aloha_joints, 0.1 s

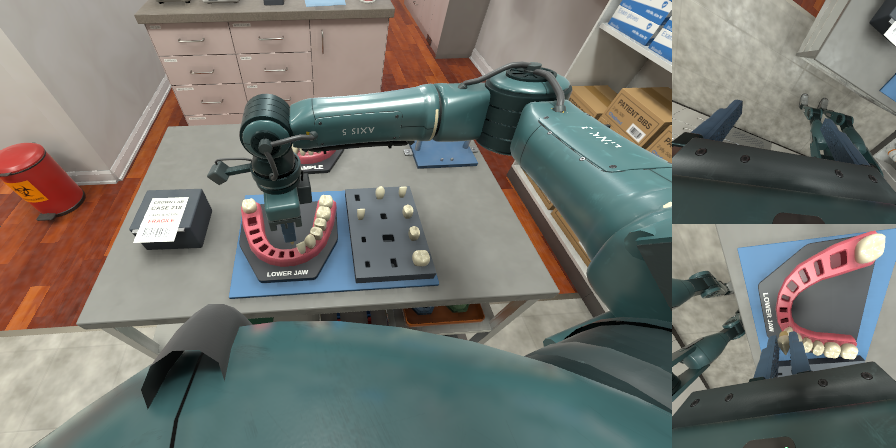R joints 79 24 -90 99 -100 87 -7, 433 -56 980, -1 0 -100, 99 -14 -1, 15. L joints -3 110 7 107 110 -88 19, 366 443 1153, 0 0 -100, 0 -100 0, 110. Torso joints 487. Base. Head -20 52. Camera 100 -25 1408, 58 -21 -79, -34 -94 0
[-0.049, 1.912, 0.117, 1.873, 1.914, -1.530, 0.325, 1.00, 1.382, 0.427, -1.572, 1.721, -1.745, 1.522, -0.131, 0.14, 0.487, 0.000, 0.000, 0.000, -0.344, 0.903]

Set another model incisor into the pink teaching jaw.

[-0.048, 1.911, 0.117, 1.873, 1.914, -1.530, 0.325, 1.00, 1.383, 0.412, -1.575, 1.711, -1.752, 1.522, -0.134, 0.00, 0.487, 0.000, 0.000, 0.000, -0.343, 0.903]
